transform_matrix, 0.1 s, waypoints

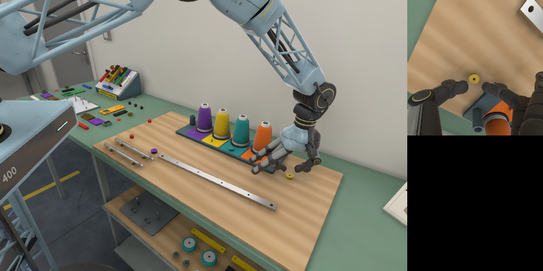R 851 201 41, -2 4 -100, -100 8 2, 26, tips 0 -26 158, 30 124 157, 0 24 160, -30 125 157. Base. Camera 531 -416 526, 3 87 -49, 100 -3 2
matrix: -0.077 -0.997 -0.021 0.851 -0.996 0.076 0.039 0.201 -0.037 0.024 -0.999 0.041; gripper: 0.026; thumb: 0.000 -0.026 0.158; index: 0.030 0.124 0.157; middle: 0.000 0.024 0.160; ring: -0.030 0.125 0.157
base: 0.000 0.000 0.000

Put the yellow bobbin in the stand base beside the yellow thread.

matrix: -0.077 -0.997 -0.017 0.851 -0.996 0.076 0.039 0.200 -0.037 0.020 -0.999 0.032; gripper: 0.027; thumb: 0.000 -0.025 0.158; middle: 0.000 0.023 0.160
